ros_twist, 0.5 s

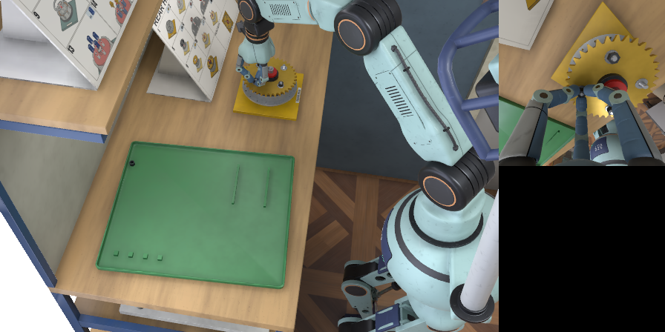R 460 -345 94, 0 0 -100, -99 -15 0, 9, tips 0 -12 146, 11 6 146, -11 6 146. Base. Camera 290 795 1255, 9 -59 -81, -98 -17 1

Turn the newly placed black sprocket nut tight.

twist: {linear: {x: 0.000, y: 0.000, z: 0.008}, angular: {x: 0.00, y: 0.00, z: 0.27}}
gripper: {position: 0.007}
thumb: {thumb_x: 0.000, thumb_y: -0.016, thumb_z: 0.007}
index: {index_x: 0.021, index_y: 0.010, index_z: 0.010}
middle: {middle_x: -0.022, middle_y: 0.015, middle_z: 0.011}
cmd_vel: {linear: {x: 0.000, y: 0.000}, angular: {z: 0.000}}
